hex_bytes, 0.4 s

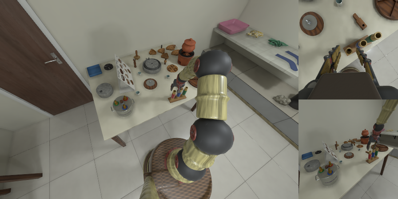R 261 827 650, 4 94 35, 99 0 -12, 58. Camera 1826, 0 85 53, 100 0 0

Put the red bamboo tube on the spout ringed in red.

7318219F08008008009E1
